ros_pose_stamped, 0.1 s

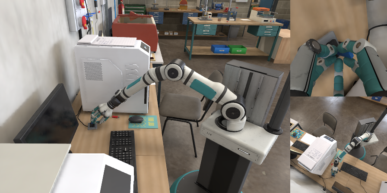R 457 -711 50, 62 -41 -67, -40 -90 18, 17, tips 0 -16 143, 15 -10 144, 8 18 145, -8 11 142, -12 -4 142. Camera 1026 278 859, -64 -60 -49, -69 72 2
pose: {position: {x: 0.4573, y: -0.7107, z: 0.0495}, orientation: {x: 0.901, y: -0.158, z: 0.371, w: 0.164}}
gripper: {position: 0.0168}
thumb: {thumb_x: 0.0000, thumb_y: -0.0158, thumb_z: 0.1433}
index: {index_x: 0.0146, index_y: -0.0103, index_z: 0.1442}
middle: {middle_x: 0.0077, middle_y: 0.0182, middle_z: 0.1445}
ring: {ring_x: -0.0079, ring_y: 0.0112, ring_z: 0.1421}
little: {little_x: -0.0117, little_y: -0.0042, little_z: 0.1421}

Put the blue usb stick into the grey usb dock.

pose: {position: {x: 0.4573, y: -0.7103, z: 0.0447}, orientation: {x: 0.900, y: -0.158, z: 0.371, w: 0.164}}
gripper: {position: 0.0019}
thumb: {thumb_x: 0.0000, thumb_y: -0.0157, thumb_z: 0.1433}
index: {index_x: 0.0111, index_y: -0.0036, index_z: 0.1420}
middle: {middle_x: 0.0083, middle_y: 0.0104, middle_z: 0.1418}
ring: {ring_x: -0.0078, ring_y: 0.0109, ring_z: 0.1418}
little: {little_x: -0.0113, little_y: -0.0042, little_z: 0.1419}
